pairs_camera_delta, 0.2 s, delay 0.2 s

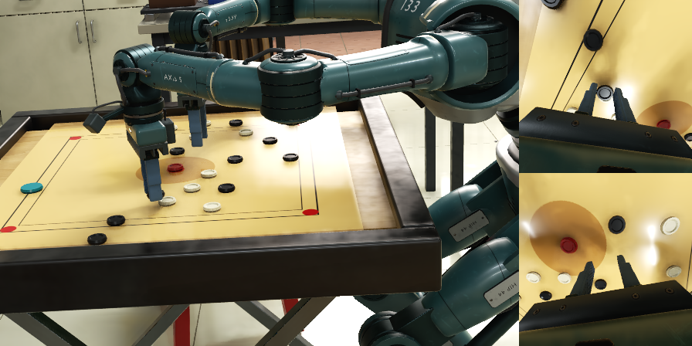R -115 -70 1652, 7 94 34, 11 -34 93, 42. L -176 27 1428, 7 94 34, -32 -30 90, 30. Base. Camera 527, -7 -94 -34

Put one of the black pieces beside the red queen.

R: position x=+54 y=-29 z=+75 rotation rx=+0.6 ry=+6.1 rz=+1.9 | L: position x=-6 y=-31 z=+87 rotation rx=-0.5 ry=-5.7 rz=-2.1 grip=-1
